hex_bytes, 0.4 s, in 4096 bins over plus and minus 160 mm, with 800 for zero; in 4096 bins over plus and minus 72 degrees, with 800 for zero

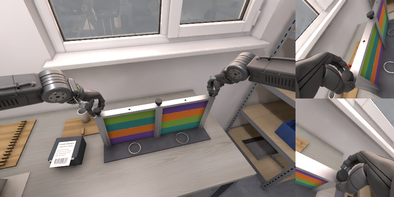R 288 403 500, 0 100 -2, 2 2 100, 31, tips 11 17 104, 20 61 105, 5 60 106, -9 35 47, -18 35 43. L -199 404 385, -1 100 -2, -39 -2 -92, 30, tips 15 -19 105, 21 -61 105, 5 -61 105, -8 -35 47, -19 -34 43. Base. Head -1 41. Camera 665, 0 66 75, 100 0 0

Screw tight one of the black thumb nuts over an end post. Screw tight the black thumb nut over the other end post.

7FB80E8008017F832696E80080080080080080080080F8018037EE8438007EA83A8057F58047FD80332C9AC7EB8117FF7F47F08018007F48007FA80683D805814832800800800800800
